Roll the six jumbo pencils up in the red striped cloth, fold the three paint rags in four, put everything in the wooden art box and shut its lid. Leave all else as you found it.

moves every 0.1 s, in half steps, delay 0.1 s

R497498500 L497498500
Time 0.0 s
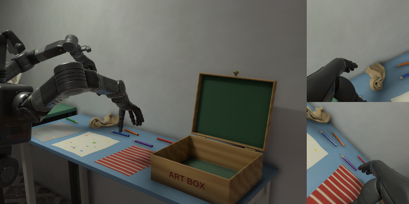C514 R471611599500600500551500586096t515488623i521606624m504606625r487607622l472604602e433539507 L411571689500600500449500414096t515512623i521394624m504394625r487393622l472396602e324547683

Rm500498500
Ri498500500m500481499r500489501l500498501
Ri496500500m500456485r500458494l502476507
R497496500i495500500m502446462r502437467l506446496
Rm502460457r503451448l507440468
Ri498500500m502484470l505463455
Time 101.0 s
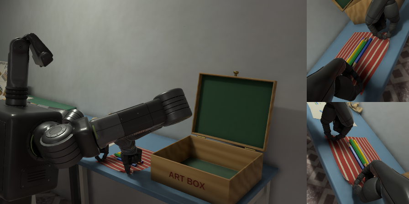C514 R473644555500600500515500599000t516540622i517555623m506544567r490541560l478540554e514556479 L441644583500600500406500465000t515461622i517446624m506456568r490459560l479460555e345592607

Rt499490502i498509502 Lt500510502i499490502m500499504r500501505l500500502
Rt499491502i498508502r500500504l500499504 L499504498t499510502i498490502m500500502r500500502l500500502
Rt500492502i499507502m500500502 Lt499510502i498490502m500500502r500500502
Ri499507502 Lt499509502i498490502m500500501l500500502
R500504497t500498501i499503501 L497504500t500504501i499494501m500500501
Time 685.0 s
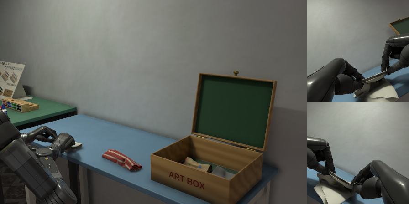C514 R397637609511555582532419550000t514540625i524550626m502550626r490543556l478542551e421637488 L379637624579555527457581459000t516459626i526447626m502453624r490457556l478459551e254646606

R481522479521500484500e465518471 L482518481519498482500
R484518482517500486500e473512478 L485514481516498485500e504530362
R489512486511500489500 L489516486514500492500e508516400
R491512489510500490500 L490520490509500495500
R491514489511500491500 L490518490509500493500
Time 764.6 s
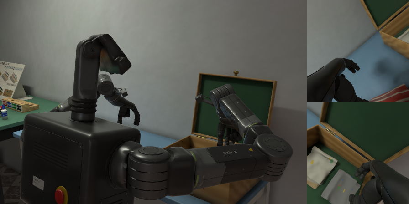C514 R567608528486599490563517576047t515516624i524578625m507578625r490541566l479539559e576580441 L472606588502600497430500429080t515501624i524406625m507406625r490460566l478461560e387597560

R526482455i500501500
R526484452503500500500t500498500i500502500m499501500
R526486452503500500500i500501500
R526486452503500500500i500502500m500502500
R527486451503500500500i500501500
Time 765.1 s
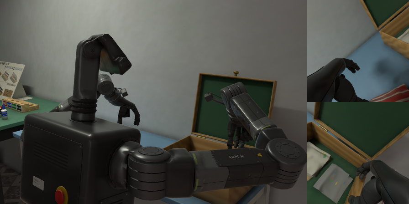C514 R573605518486599492563514576051t514514624i524580625m506579625r490541566l479539559e579579431 L472606588502600497430500429080t515501624i524406625m507406625r490460566l478461560e387597560

R526484452504500499500t501498500i500502500m500502500
R526484452i500501500
R526484452503500500500t500498500i500502500m500502500
R527486451503500500500i500501500
R526486452504500499500t500498500i500502500m500502500
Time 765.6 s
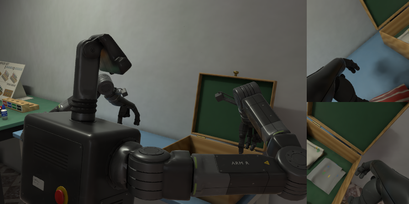C514 R580601507487599495563512576055t515512624i524582625m506582625r490541566l479539559e580580418 L472606588502600497430500429080t515501624i524406625m507406625r490460566l478461560e387597560

R526484452
R524486453503500500500t500498500
R522486457503500500500i500501500m500501500e497492457
R519488462
R513490472502500499500
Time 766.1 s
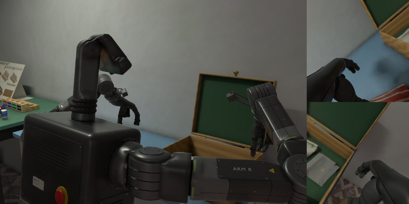C514 R586598496487599498563510577059t515510624i524584625m506584625r490541566l479539559e580579406 L472606588502600497430500429080t515501624i524406625m507406625r490460566l478461560e387597560

R510492480
R506496488
hold
R499498498
hold
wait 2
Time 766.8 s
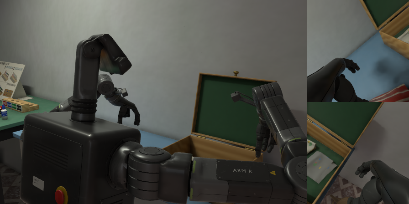C514 R588597493487599499564509577059t515510624i524584625m506584625r490541566l479539559e580579402 L472606588502600497430500429080t515501624i524406625m507406625r490460566l478461560e387597560

hold
R498498501
hold
R497498500
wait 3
Li499499500
Lt500503500i499496500m499498500r500501505l501501501
Lt500507500i498492500m499494501r499499525l502503513
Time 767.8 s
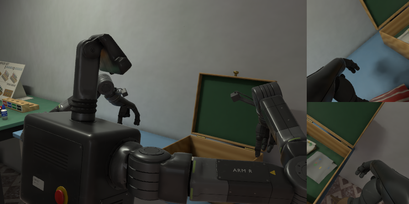C514 R588597493487599499564509577059t515510624i524584625m506584625r490541566l479539559e580579402 L472606588502600497430500429081t515501624i523404625m506406625r490460567l479461560e387597560

Lt500510499i498491499m498490500r497474550l499491538
Lt501508499i498493499m498490500r497444548l493459546
Lr499443527l492435526
Lr500464505l492448504
Lt500501500r500482498l500477495
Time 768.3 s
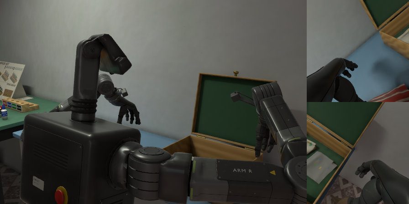C514 R588597493487599499564509577059t515510624i524584625m506584625r490541566l479539559e580579402 L472606588502600497430500429096t516512623i521396625m504394626r488403623l471404606e387597560

Lr500490499l501493497
Lr500494499l501496498
Li500499500m500501500r500499500
L496504495
L492510493t500499501r500501500
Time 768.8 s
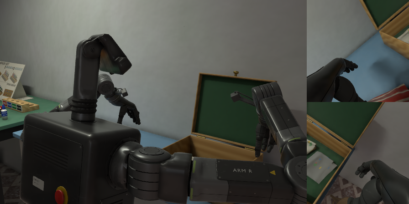C514 R588597493487599499564509577059t515510624i524584625m506584625r490541566l479539559e580579402 L472606588502600497430500429096t515512623i521395625m504394625r487394622l472396602e387597560

L487520490501502502500m500501500r500501500l500501500
L485526487t500498501i500502501m500502500r500502500l500501501
L482532484503504500500
L482532484t500498501
L481532485503502500500i500501500m500502500r500501500l500501501
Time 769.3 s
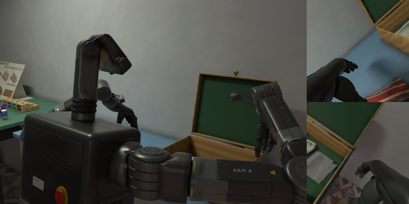C514 R588597493487599499564509577059t515510624i524584625m506584625r490541566l479539559e580579402 L469612585502600498429500430096t515510624i521398625m504396625r488396622l472397603e382598558

L483530485501502502500t500498501r500502500l501500500
L485532487502502503500t500496501m500501500l500502501
L486532488501502502500t500490502i501500500m500501500r500503500l500503501
L490534490501502502500t500498500i500498499m500503500l500502501
L491536492t500498501i500497499m500501500r500503500l500502501
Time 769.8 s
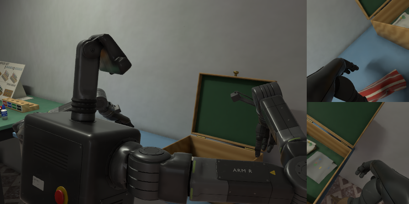C514 R588597493487599499564509577059t515510624i524584625m506584625r490541566l479539559e580579402 L466621582500600500427500431087t515503625i521403627m504398625r488399622l472400604e375599554

L492536493t500505499i500494498m500501500r500501500
L495536494t499500499i500497498m500504500r500503500l500499500
L496532495r500502500l500499500
L496530495t500498499r500502500
L498524497l500503501
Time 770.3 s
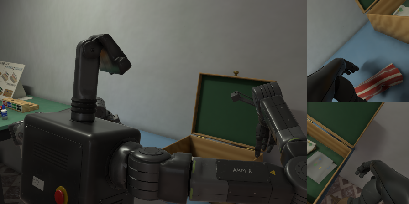C514 R588597493487599499564509577059t515510624i524584625m506584625r490541566l479539559e580579402 L464630581500600500427500431085t515503624i521405627m504403625r488402622l472400605e371600552

L498516497
L499508498t500498500i500492498
Lt500492501i500496499m500502500l500498499
Lt500501500i500497498m500501500
Li500501499
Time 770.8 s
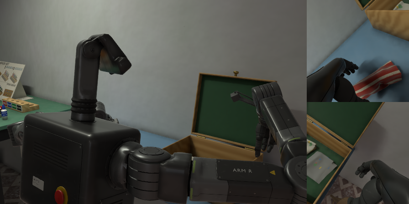C514 R588597493487599499564509577059t515510624i524584625m506584625r490541566l479539559e580579402 L464633581500600500427500431081t515499625i521401626m504404625r488403622l473405607e370600551

Li500503499m500499500
hold
hold
L497496500
hold
hold
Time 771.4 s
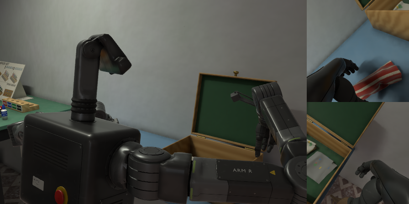C514 R588597493487599499564509577059t515510624i524584625m506584625r490541566l479539559e580579402 L464633581500600500427500431084t515503624i521404625m504404625r488403622l473405607e370600551

hold
L500508497t500497501i500502501r500502500l499499500
L499518496t500491501i500505501m500502500r500504500l500501500
L499524496t500496500i500503500m500504500
L499522498t500496500m500501500r500504500l500502501
L500522500t500502499m500502500r500502500
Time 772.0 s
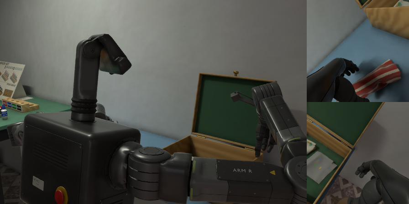C514 R588597493487599499564509577059t515510624i524584625m506584625r490541566l479539559e580579402 L464636581500600500427500431075t515497625i521408626m504406625r488406622l473406607e369601550

L499522498t500499500r500502500
L499522498t500492500i500505500m500503500
L499518498t500499500i500501500m500501500
L499514498t500492500i500505500m500503500
L499510498t500504500i500499500m500501500
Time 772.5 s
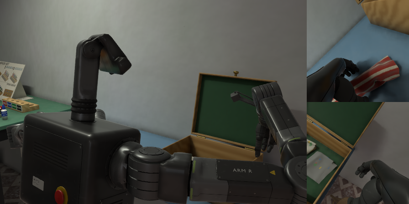C514 R588597493487599499564509577059t515510624i524584625m506584625r490541566l479539559e580579402 L464642581500600500427500431069t515493625i521410625m504408625r488409622l472407608e369603549

L500506500
hold
L499498498
hold
hold
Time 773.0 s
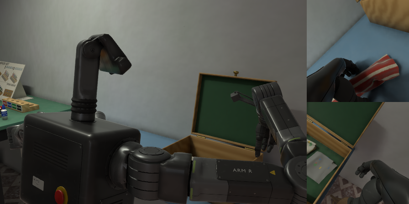C514 R588597493487599499564509577059t515510624i524584625m506584625r490541566l479539559e580579402 L464644581500600500427500431072t515496625i521410625m504409625r488409622l472407608e369603549

hold
L500502500
L500504500
L499504498
L498504497
hold
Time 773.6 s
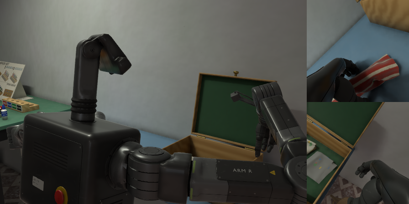C514 R588597493487599499564509577059t515510624i524584625m506584625r490541566l479539559e580579402 L464644581500600500427500431072t515496625i521410625m504410625r488409622l472407608e369604549

L499504498
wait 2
Lt500499500i500502500m500503501r500503500l500502501
L499504498499502498500i500501500m500501500l500503501
L499506498t500494500i500503500m500502500r500505500l500505501
Lt500491500i500504500m500503500
L498506497498500501500r500504500l500503500
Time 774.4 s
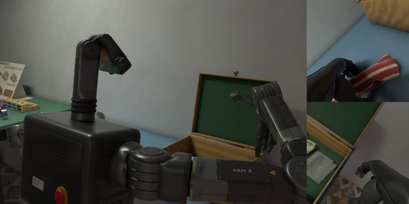C514 R588597493487599499564509577059t515510624i524584625m506584625r490541566l479539559e580579402 L464644581501600500427501432070t515497625i521412625m504411625r488413622l472412609e369603549

Lt500491500i500503500m500504500r500503500l500502500
Lt500491500i500503500m500505500r500504500l500503500
Li500504500m500505500l500503500
Lt501492500i500505500m500505500r500503500l500503500
Lt501492500m500504500r500503500l500503500
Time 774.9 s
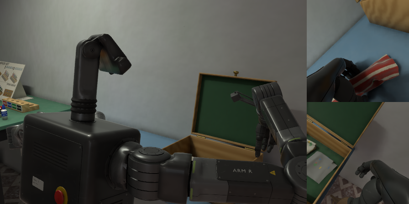C514 R588597493487599499564509577059t515510624i524584625m506584625r490541566l479539559e580579402 L464644581501600500427500432059t515490625i520416625m504415625r488418622l472417609e369603549

Lt501492499i500505500m500504500r500503500l500503500
Lt501492499m500503500r500503500l500503500
Lt500492499i500506500m500503500r500504500l500503500
Lt500494500i500507500m500504500r500504500l500504500
Lt500495500m500504500r500504500
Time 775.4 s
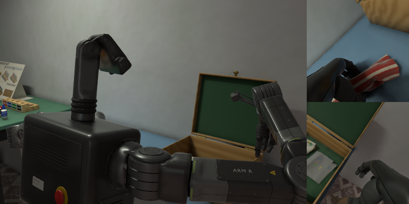C514 R588597493487599499564509577059t515510624i524584625m506584625r490541566l479539559e580579402 L465644581501600500427501432046t515481624i520420625m504421625r488424622l472422609e369603549

Lt500495500i500507500m500504500r500504500l500503500
Lt500494499i500506499m500504500r500504500l500503500
Lt500494499i500506499r500504500l500504500
Lt500494499i500506499m500503499
Lt500494500m500503500r500503500l500503500
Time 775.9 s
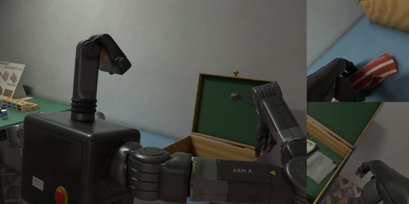C514 R588597493487599499564509577059t515510624i524584625m506584625r490541566l479539559e580579402 L464644581501600500427500432038t515479624i520426625m504427625r488429622l472428609e369603549

hold
Lt500494499i500504500
Lt500493499i500505500m500502500r500503500l500502500
hold
Lm500502500
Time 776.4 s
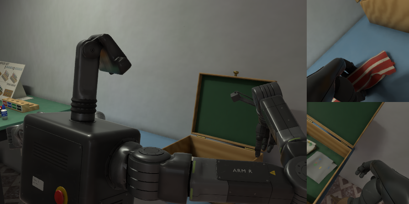C514 R588597493487599499564509577059t515510624i524584625m506584625r490541566l479539559e580579402 L464644581501600500427500432035t516478624i520427625m504429625r488431622l472431609e369603549

Lt500492499i500505500m500503500r500502499
Ll500501500
hold
Lt500491499i500506499m500503499r500503500l500502500
Lr500501500
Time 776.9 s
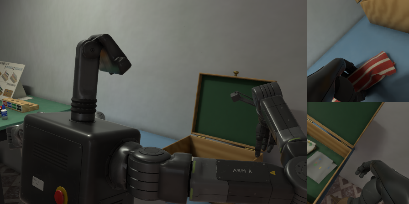C514 R588597493487599499564509577059t515510624i524584625m506584625r490541566l479539559e580579402 L464644581501600500427501432035t515478624i520428626m504429625r488432622l472432609e369603549

hold
Lt500490498r500502499
hold
hold
Lr500501500
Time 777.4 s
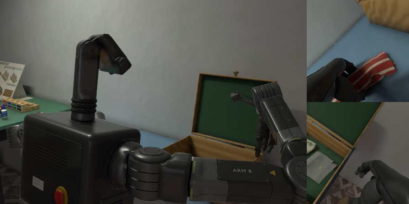C514 R588597493487599499564509577059t515510624i524584625m506584625r490541566l479539559e580579402 L464644581501600500427500432034t516478624i520428626m504430625r488433621l472433609e369603549

hold
hold
L496506498
L496504498
L496500498
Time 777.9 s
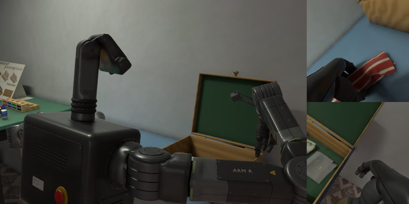C514 R588597493487599499564509577059t515510624i524584625m506584625r490541566l479539559e580579402 L464644581501600500427500432034t516478624i520428626m504429625r487433622l472433609e369603549

L498498497
L498494497
L499490498
L500486500
L500484500
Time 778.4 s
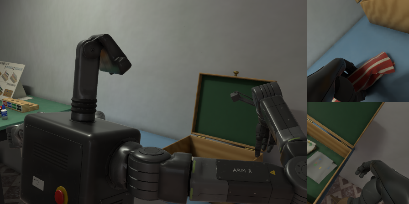C514 R588597493487599499564509577059t515510624i524584625m506584625r490541566l479539559e580579402 L464643581500600499427500432034t515478624i520429626m504430625r487432622l472433609e369603549

L499484498
L499482498
L499482498
L499482498
hold
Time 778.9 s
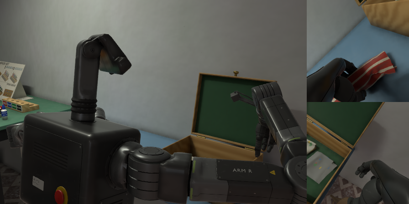C514 R588597493487599499564509577059t515510624i524584625m506584625r490541566l479539559e580578402 L464639581500600499427500432034t515478624i520429626m504430625r487432622l472433609e369602550

hold
hold
hold
hold
hold
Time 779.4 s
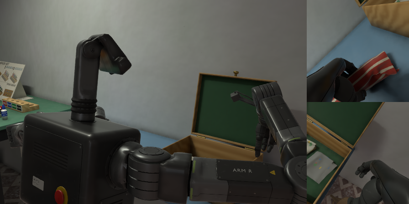C514 R588597493487599499564509577059t515510624i524584625m506584625r490541566l479539559e580579402 L464639581500600499427500432034t515478624i520429625m504429625r487433622l472433609e369602550

hold
hold
hold
hold
hold
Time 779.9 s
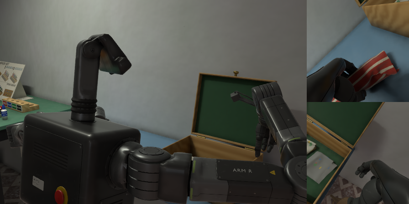C514 R588597493487599499564509577059t515510624i524584625m506584625r490541566l479539559e580579402 L464639581500600499427500432034t515478624i520429625m504429625r487433622l472433609e369602550

hold
hold
hold
hold
hold
